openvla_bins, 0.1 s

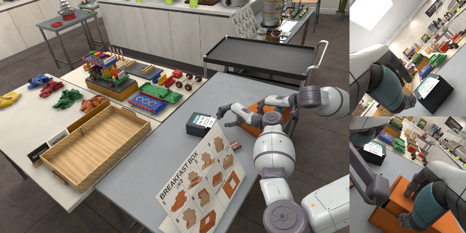R 470 3 1233, -6 65 76, -65 -60 46, 41, tips 22 29 153, 30 89 154, 5 92 154. L 249 18 1200, -52 41 74, 53 85 -10, 29, tips 21 -33 153, 30 -83 155, 6 -83 154. Base. Camera 959, -11 -76 -64

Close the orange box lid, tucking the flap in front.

129 132 129 120 133 124 102 128 127 128 128 128 128 128 129 128 121 125 131 134 125 110 63 128 128 128 128 128 128 128 128 128 128 128 128
